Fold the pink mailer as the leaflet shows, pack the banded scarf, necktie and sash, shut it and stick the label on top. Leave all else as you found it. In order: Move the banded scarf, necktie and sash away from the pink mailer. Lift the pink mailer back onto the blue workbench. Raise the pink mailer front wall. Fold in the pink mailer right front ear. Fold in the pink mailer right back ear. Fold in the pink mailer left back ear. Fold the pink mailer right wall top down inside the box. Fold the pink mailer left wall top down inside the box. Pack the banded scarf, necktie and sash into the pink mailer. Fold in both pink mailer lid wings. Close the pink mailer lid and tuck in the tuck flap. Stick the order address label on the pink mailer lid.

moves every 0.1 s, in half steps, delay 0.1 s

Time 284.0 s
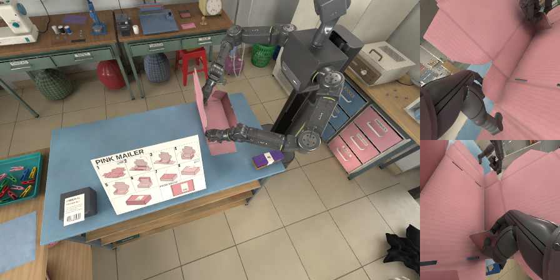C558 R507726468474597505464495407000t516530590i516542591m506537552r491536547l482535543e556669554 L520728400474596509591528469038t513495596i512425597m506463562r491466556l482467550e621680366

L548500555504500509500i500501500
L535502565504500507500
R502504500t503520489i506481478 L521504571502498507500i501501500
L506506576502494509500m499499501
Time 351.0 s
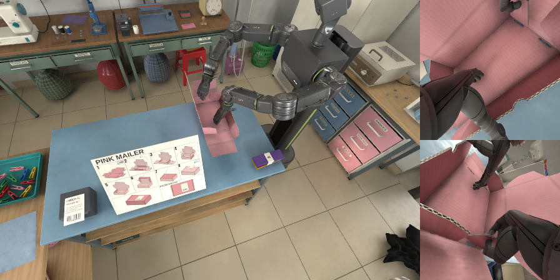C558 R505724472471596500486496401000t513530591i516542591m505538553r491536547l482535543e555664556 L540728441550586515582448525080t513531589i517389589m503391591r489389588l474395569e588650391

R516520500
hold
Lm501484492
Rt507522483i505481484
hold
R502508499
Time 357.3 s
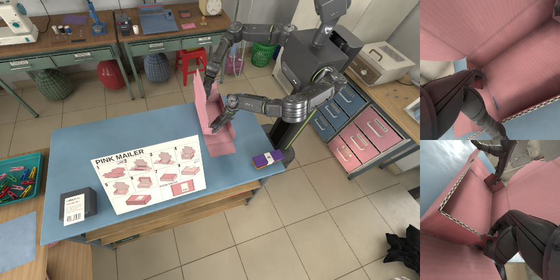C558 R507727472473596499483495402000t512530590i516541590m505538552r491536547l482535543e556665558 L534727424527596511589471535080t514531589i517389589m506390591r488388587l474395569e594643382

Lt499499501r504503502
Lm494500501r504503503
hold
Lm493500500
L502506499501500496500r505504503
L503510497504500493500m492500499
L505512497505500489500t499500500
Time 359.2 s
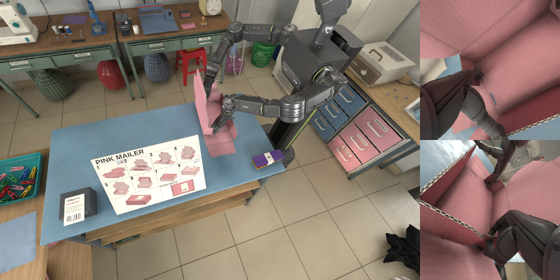C558 R507727472473596499483494402000t512530590i516541590m505538552r491536547l482535543e556665557 L536727424539591515584458533080t512531589i517389589m505389591r488387586l474395569e593645384

Lr509510507
R499502498500500500500t505517490i504485489
Rt501506497i501494497 Lm487502500r509511507
Rt500499500i500501500m500500501 Lr510511508
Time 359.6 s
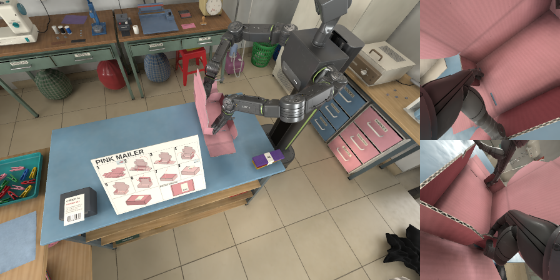C558 R507727472473596499483495402000t512530590i516541591m505538552r491536547l482535543e556665557 L536727424539591515585458533080t512531589i517389589m505390591r488388586l474395569e593645384

Rt500498500m500501500
Ri500502500 Lm487501499
Rt500498500i499503501 Lm486501499r510511507
Rt501494500i499507501m500499502r500499501l500499501
Rt501490501i498514501m500499504r500499504l500500502 Lr511511507
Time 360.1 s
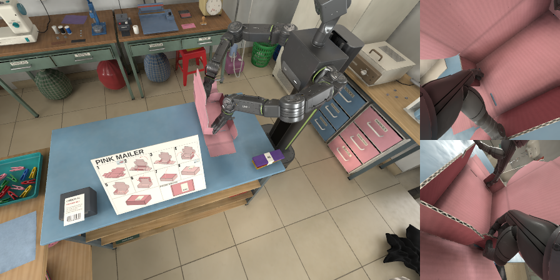C558 R507727472473596499483494402001t512527590i516543591m505539551r491536547l482535543e556665557 L535727424539591515585458533080t512531589i517389589m505391592r488388587l474395569e593645384

Rt501491500i498514500m500498506r500499503l500499503 Lm486500498
Rt501496500m500499509r500499506l501498505 Lm485500498r511511507
Rt501500500m500499512 Lr511512507
Rt501502500m499500512l500500502 Lm485500498
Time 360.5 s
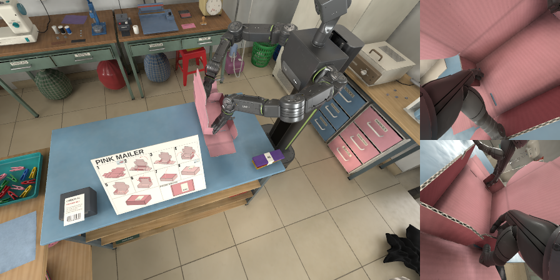C558 R507727472473596499483494402016t513518591i514558591m506537555r492534551l482534546e556665557 L535727424539591515585458533080t512531589i517389589m505390591r488388587l474395569e593645384

R498500500m499501511r500500502l500500501
R498470500503500497500m499503511l500500501 Lm484500498r512512507
R504438499m500503511
R536426495500490490500 Lm484499498r512512506
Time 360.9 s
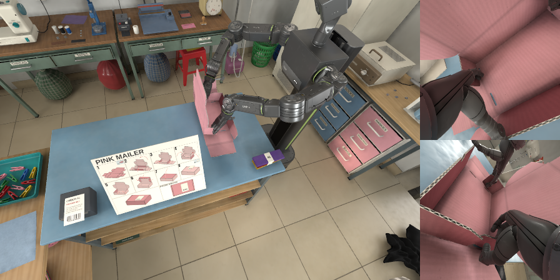C558 R508725473473596499483494402015t514520591i514559591m505536564r492534555l482533549e556664558 L536727424540591515585458532080t512531589i517389589m504390591r488388588l474395569e593645384

R576438494500480482500m500499499l500500501 Lr512512506
R609466492500472473500m500499496 Lm484499497
R624488490501466469500m500499496e508494518
R630504489501464469500e507502514 Lr513512506
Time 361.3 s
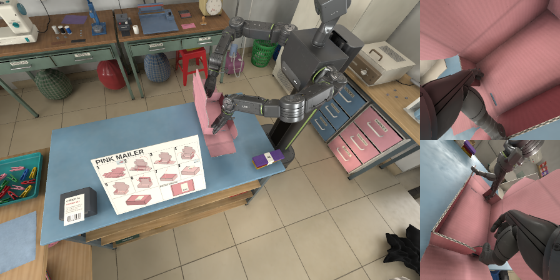C558 R521714472483599497493496400015t514520591i514559591m505536567r492534556l482533550e557660563 L535727424539591515585458533080t512531589i517389589m504390591r488389588l474395569e593645384

R624518490501466469500m500500498e504508507 Lm483499497
R593554492500474475500
R553584493500484484500m500500497
R516576494
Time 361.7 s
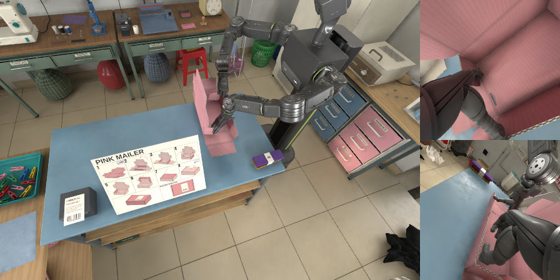C558 R539717470498600496510496401015t514520591i514559591m505536565r492534556l482533550e558661564 L536727424539591515585458533080t512531589i517389589m504390591r489389588l474395569e593645384

R496540493
R484522496 Lr513512506
R477520494
R475518494 Lm482501498
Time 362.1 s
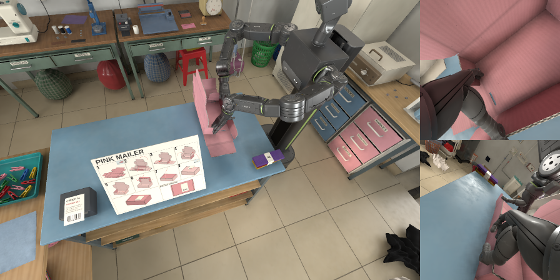C558 R541724470500600493513493401015t514520591i514559591m505536562r492534556l482533550e558665562 L536727424540590515585457532080t512531589i517389589m504388590r489389587l474395569e593645384

R477518494m501501501 Lr513512507
R484520496i500500501
Rm500501502 Lm482501498
Lr513513507
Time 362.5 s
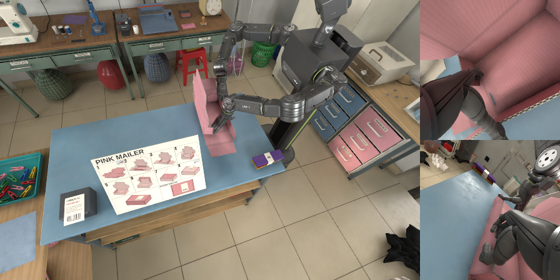C558 R537723469501600493513493401015t514520591i514559591m506537562r492534556l482533550e557666561 L536727424540590515585457532080t512531589i517389589m504389590r489388587l474395569e593645384

Lm482501498
Ri500500499
Lm482502498
Lm481502498
Rm500500503
R499518498 L508518494504496493500
R499516498 L507518496503496497500r513513507
R499514498 L507518496502496499500
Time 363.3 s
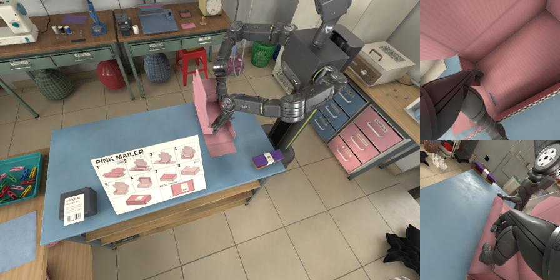C558 R537723469501600493513493401015t514520591i514559591m505536562r492534556l482533550e557666561 L536728424539591514585458532080t512531589i517389589m504390591r489389588l474395569e593645384

R498512500 L509518496502494500500
L509516496501494502500
R498510500 L509514496501494502500m481500498r513512506
R502508499m499501503 L509514496499494504500
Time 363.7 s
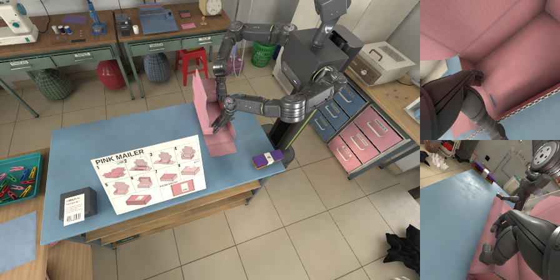C558 R536723469501600494513494401015t514520591i514559591m505536562r492534556l482533550e557666561 L536728424535593513587462533080t512531589i517389589m504391591r490390589l474395569e593645383

R502506499 L507512496499496504500t501500500m481499497
L507512496499496504500m481499496r513510504
Ri500500501 Lr513509504
Lm481498495r513508503
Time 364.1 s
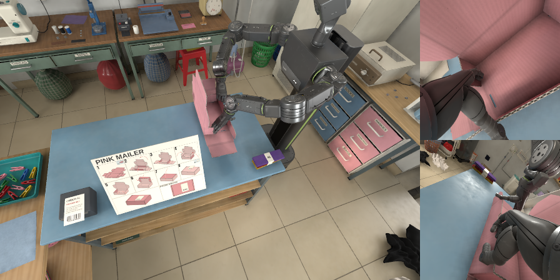C558 R536723469501600495513495401015t514520591i514559591m505537562r492534556l482533550e557665560 L536728424533594512588465532080t513531589i517389589m503391592r490392590l474395569e594644383

hold
Lr513507503
Lm482498495r513507503
Lm482497495r513506502
R502500499i499499499m501500503 L505512495500494502500m482497494
R502466499 L505510495499494504500r513506502
R500428500i500499499e497466505
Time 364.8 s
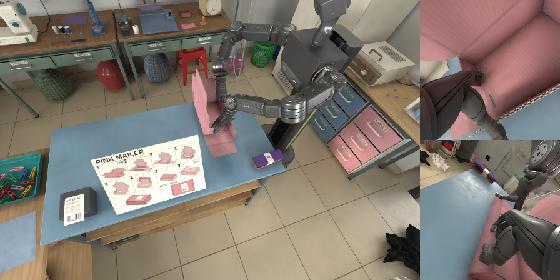C558 R536723469501600495513495401015t514520591i514559592m505536563r492534556l482533550e557665560 L536728424533593513587464533080t513531589i517389589m502390591r490391589l474395569e594644382

R493398511500500502500m500500499e501454519 L504508499499496506500t499500499r513505501
R483400529496502501500m500500498e509456531 L504506499496498507500m485498496r513504501
R466426555491502502500
R450454578489504501500i500501501m500500499 L504506499498498508500m486498497r513503501
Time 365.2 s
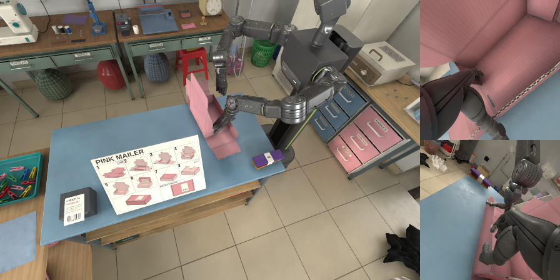C558 R534707471501600494512494401015t514520591i514558591m505537563r492534556l482533550e558659563 L536729424531594512588467535080t514532588i517389589m500389590r490391589l474395569e594644382

R439476594487504503500 L502506499r513503500
R436486599487504503500 Lm487499497r513502500
R434488599487506503500 Lt499499501r513502499
R434488599487506503500e530504538 Lm488499498r513501499
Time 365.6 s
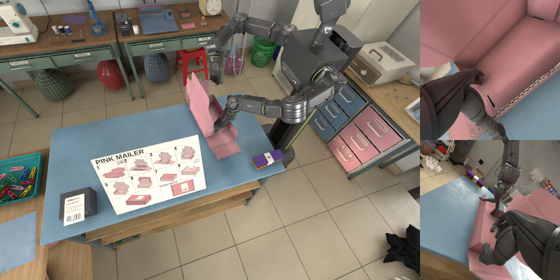C558 R524703487499599486510486401015t514520591i514559592m505537563r492534556l482533550e564659574 L536729424529595512588468535080t514532588i517389589m500388590r490391589l474395569e594644382

R435488597487506503500e525502531 Lm489499498
R436488597487504503500e519498523 Lt499499501r513500499
R437494596486504505500 Lm490499498r513500498
R441498588487506503500 Lt498499501
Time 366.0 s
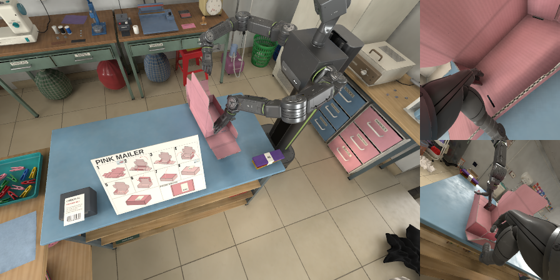C558 R511700507496597477507477403015t514520591i514559592m505537563r492534556l482533550e569659581 L536729424529595512588468535080t513531588i517389589m500388590r490391589l474395569e594644382

R460502560491504502500 Lm491499499r513499498
Lm492500499r513499498
R497500505500500502500 Lt499499501r513499497
Lm493500499r512499497
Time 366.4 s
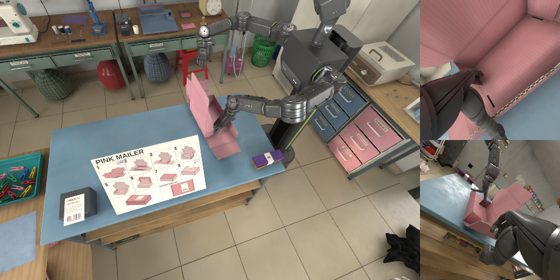C558 R506701514495596473506473404015t514520591i514559592m505537563r492534556l482533550e570660581 L536729424529595512588468535080t512531589i517389589m501388590r490391589l474395569e594644382

Lr512498497
Lm493500500r512498497
Lm494500500
Rt500498503i500503504m500500503r500500501 Lr512497496
Rt500490510i500512511m499502517r500498510l501498504 Lm494501500
Rt501478513i501523512m498519535r499507531l501501522 Lr511497496
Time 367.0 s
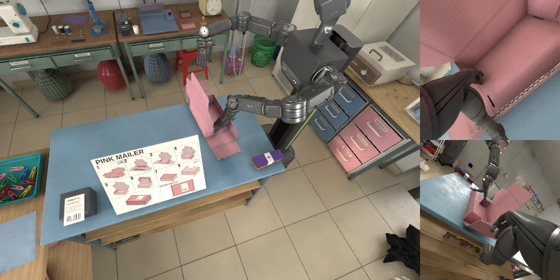C558 R506701514494596473506473404016t514520591i514560593m505536563r492534556l482533550e570660581 L536729424529595512588468536080t513531589i517389589m502388590r491390589l474395569e594644382

Rt500475509i503522507m498546537r498537545l497521539 Lm494501501
Rt500480503i504516501m499545524r498552535l493551531 Lm495501501r511496495
Rt498490500m500534507r499544514l494552513 L502506499499502504500r510496495
Rt499496499m500516500r500525500l498531498 Lm495502501
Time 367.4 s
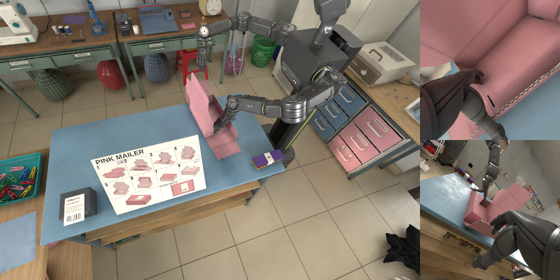C558 R506701514494596473506473404074t514494604i516586605m503574606r490564603l479553590e570660581 L536729424529595512588468536080t512531589i517389589m502388590r491390588l474395569e594644382

Rm500507499r500511498l500511496
Rr500506499l500505497 Lm495502501
Lr509495495
Lm496502501
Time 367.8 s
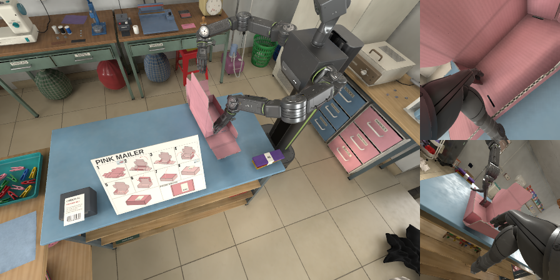C558 R506701514494596473506473404080t513490603i518589604m503590605r489590602l477586587e570660581 L536729424529595512588468535080t512531589i517389589m502388590r491390588l474395569e594644382

Lt500499500m496503501
hold
Lr508495495
Lt499499501m496502502
Lt500499501
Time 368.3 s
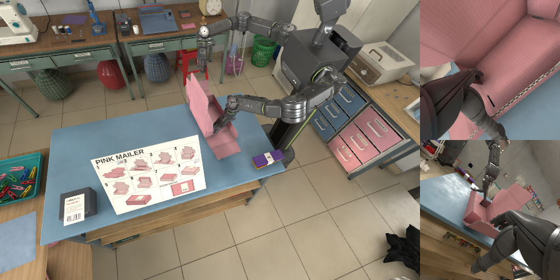C558 R506701514494596473506473404080t513490603i518589604m503590605r489590602l477585587e570660581 L536729424529595512588468535080t513531588i517389589m503389590r491389588l474395569e594644382

Lt499499501m496503502
hold
Lm497503502r507495495
Lm497503502
hold
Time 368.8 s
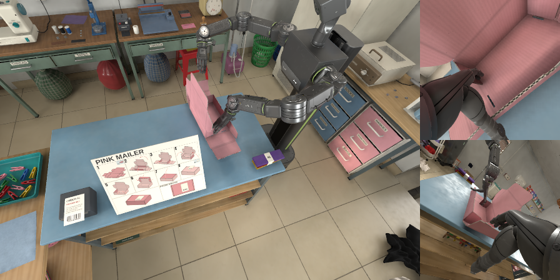C558 R506701514494596473506473404080t513490603i518589604m503590605r489590602l477586587e570660581 L536729424529595512588469535080t513531588i517389589m503389591r491389588l474395569e594644382

hold
hold
Lr506495496
Lt499499501
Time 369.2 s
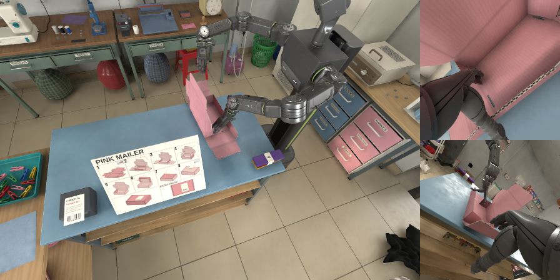C558 R506701514494596473506473404080t513490603i518589604m503590605r489590602l477586587e570660581 L536729424529595512588469535080t513531588i517389589m503389591r491388587l474395569e594644382

Lm497503502r506496496
hold
Lt500499501m497503502
Lr505498497
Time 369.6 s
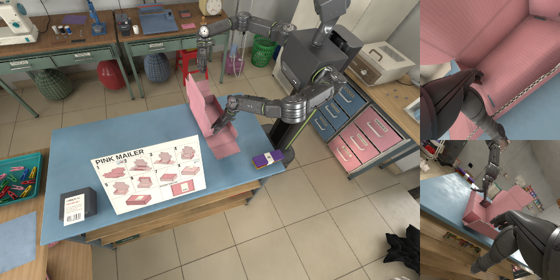C558 R506701514494596473506473404080t513490603i518589604m503590605r489590602l477587586e570660581 L536729424529595512588469535080t512531589i517389589m503389591r490387586l474395569e594644382

hold
Lr505499498
hold
hold
Lm497502501r505499499
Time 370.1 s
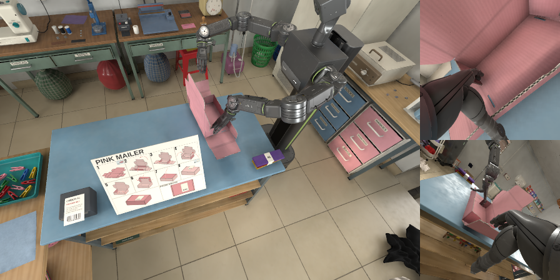C558 R506701514494596473506473404080t513490603i518589604m503590605r489590602l477587586e570660581 L536729424529595512588469535080t513531589i517389589m503390591r490388586l474395569e594644382

Lt500499501r504499499
Lm498502501
Lt501499500r504499500
Lm498501500r504500500
hold
Lt500499501
Lt500499501
Lm498500500r504501500
hold
Lt501499501
Lr504501501
Lm498500500
hold
Lr503502501
Lm498499501
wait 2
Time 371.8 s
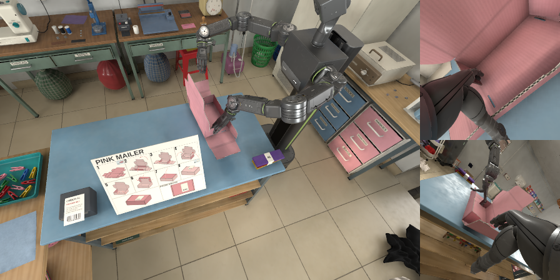C558 R506701514494596473506473404080t513490603i518589604m503590605r489590602l477587586e570660581 L536729424528595512588469535080t514531589i517389589m503389591r490389587l474395569e594644382

hold
Lm498501500r503502501
hold
hold
Lm498501500
hold
Lr503502502
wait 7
Lt500499501
Lm499501501
hold
hold
Lt500499500m499500500
hold
hold
Lr503502501
Lt501499501
hold
hold
hold
Lm498501500
hold
hold
Lm498500500
hold
Lr503502500
hold
Lt501498501
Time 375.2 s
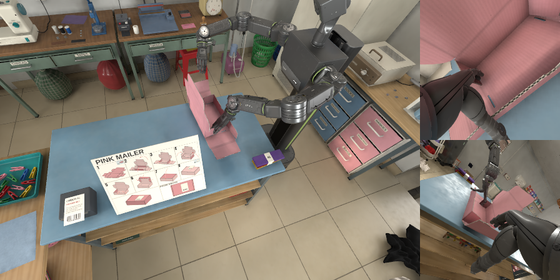C558 R506701514494596473506473404080t513490603i518589604m503590605r489590602l477587586e570660581 L536729424528595512589469535080t515532588i517389589m503390591r490389587l474395569e594644382

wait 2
Lt501498502r502501501
Lt502498502
Lm499500501
Lt501498502r503501501
hold
Lt500498502
Lt500498501
Lt500498501r503501502
Lt500498501m499501501
Lr503501501
hold
Lt500498501
Lm499501500
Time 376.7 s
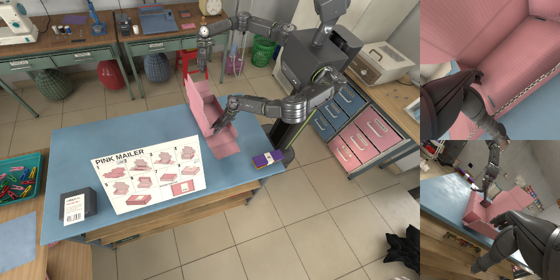C558 R506701514494596473506473404080t513490603i518589604m503590605r489590602l477587586e570660581 L536729424528595512589469535080t515531588i517389589m503390591r489389588l474395569e594643382

hold
L502506499t501498502m499501500
hold
hold
hold
Lt500498501r503501500
hold
hold
Lt500498502
Lt501498502
Lm498501500
hold
Lt500498501
Lr503500500
Lm499500501
Lt500498502
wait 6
Lr503501501
Lt500498501
hold
hold
hold
hold
Lr503501500
hold
hold
hold
hold
Lt501498501
hold
Lt501498502
Lt501498502
Lm498501500
hold
hold
hold
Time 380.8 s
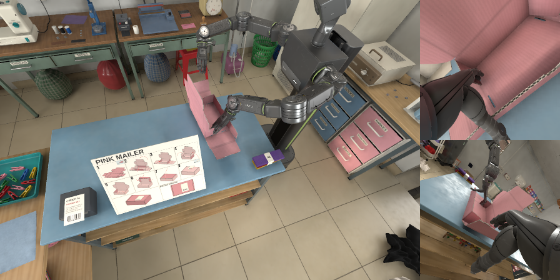C558 R506701514494596473506473404080t513490603i518589604m503590605r489590602l477587586e570660581 L536729424528595512589469535080t515532588i517389589m503390591r489389587l474395569e594644382

Lt500498501
Lm499500500
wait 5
Lt501497502m499500501
hold
hold
hold
Lt501497503
Lm499502501
Lr503500501
hold
Lt500497502
Lm498501500
Lr503501500
Lm498500500
hold
hold
Lr503501500
hold
Rt499508501i500494501m500496500r500497500l500497502 Lt500497501
R505500495t499514501i500488501m500491500r500491500l500493504 L504506501500502500500
R508500494500502500500t500514501i500486501m500488500r500488500l500490505 L506506501500506500500m499500500r503501501
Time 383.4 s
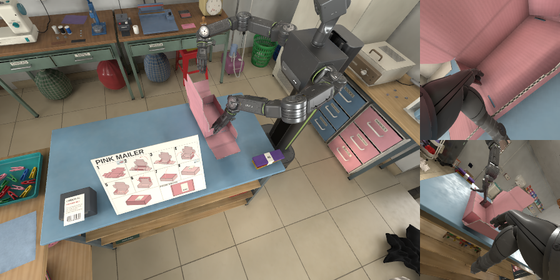C558 R506701514494596473506473404080t513492604i518587605m503589605r489589602l477586587e570660581 L536729424528595512589469535080t515531588i517389589m503390591r489389587l474395569e594644382

R511500490t500506500i500494500m500488500r500489500l500491504 L507506504500510500500t501497502
R511500490t500504500i500496500m500495500r500496500l500497501 L507506504500510502500
R511500490i500501500r500495500l500498501 L509506504500510502500t502498502
R511502490500502500500t500509500i500497500m500499500r500497500 L509504504500510502500t502498502
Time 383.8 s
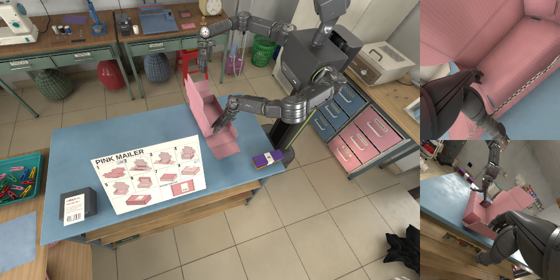C558 R507701513494596473505473404058t513504604i518575606m503575605r490577602l476576591e571660582 L537729425529595510590469531080t515531588i517389589m503389590r489388587l474395569e594644382

R511502490t500501500i500498500m500497500r500498500 L509504504500512500500
R511502490t500505500i500497500m500498500r500499500 L509504504500510500500t500498502r503503501
R511500490500502500500t500496500i500499500m500498500 L507506504
R511500490t500497500 L506508501502504499500t499498502
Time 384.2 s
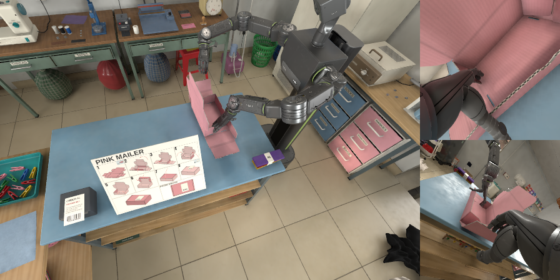C558 R509701512494596473504473404052t513509604i518573606m503574605r490574602l476575592e571660583 L537729425529595508592469526080t516531589i517389589m503389590r489389587l474395569e595644381

R511500490i500501500 L504510501t499498501m499501501
R510502492498502500500 L504510499t499498501r504501501
L502510499500500498500t499498501
Lt499498501e494502507
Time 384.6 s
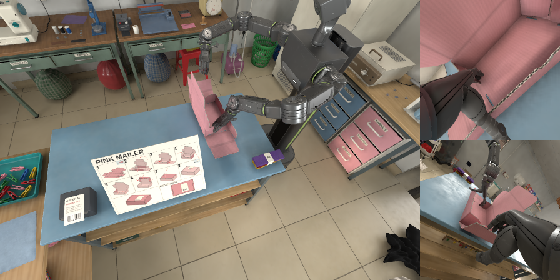C558 R510702510494596473503473404054t512506604i518573606m503573605r490573602l476575592e572661583 L538730426530595508592469524080t515531589i517389589m503389591r489389587l474395569e595644381

hold
hold
Lr504501501
hold
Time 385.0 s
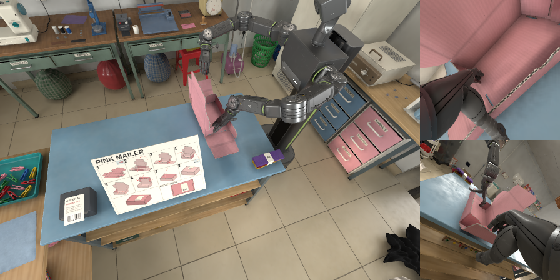C558 R510702510494596472503472404054t512506604i518573606m503573605r490573602l476575592e572660583 L538730426531595508592468525080t514532588i517389589m503389591r489389588l474395569e594644382

hold
Lr504501501
Lt500498502
R503496497
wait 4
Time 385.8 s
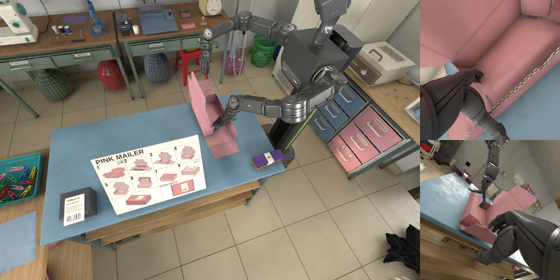C558 R511701510494596472503472404054t512506604i518573606m503573605r490573602l476575592e572660583 L538730426531595508592468525080t514531589i517389589m503390591r489389588l474395569e594643382

L502512499
L502514499
L503516497
L503518497r504501500
hold
L503518497
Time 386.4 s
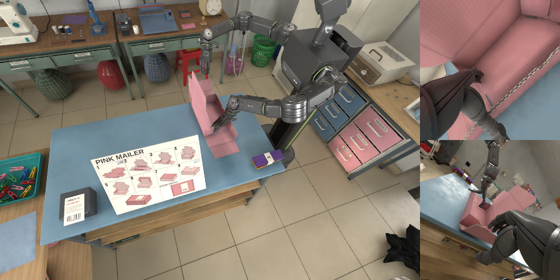C558 R511701510494596472503472404054t512506604i518573606m503573605r490573602l476575592e572660583 L538730426530595508592468525080t514531589i517389589m503390591r489389588l474395569e594644382

Lt499498501m498500499
L501520496
Lm498500500
hold
hold
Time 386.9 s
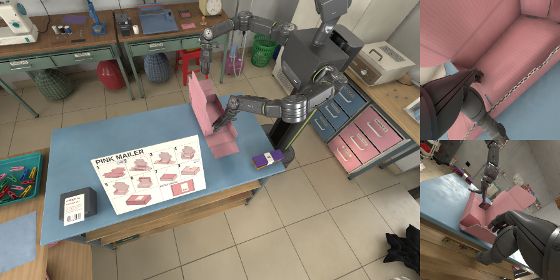C558 R511701510494596472503472404054t512506604i518573606m503573605r490573602l476575592e572660583 L538730426531595508592468525080t514532588i517389589m503389590r489389587l474395569e594644382

R497502495 Lt500497502
R485516492498496500500
R474532489496492499500 Lm499501501
R467544485492490500500 Lt501497502
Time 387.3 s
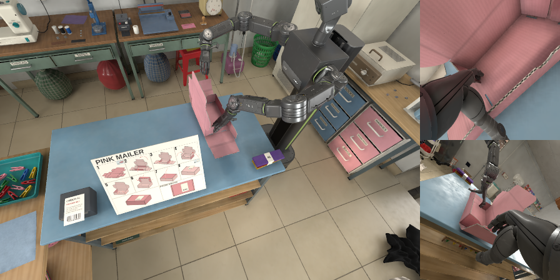C558 R509703509494596471505471404054t512506604i518573606m503573605r490573602l476575592e570662581 L538730426530595508592468525080t514532588i517389589m503389590r489389587l474395569e594644382

R465548485490490500500
R469550482488490499500 Lr505501501
R479552478486490499500
R490552473484490500500 Lt501497503
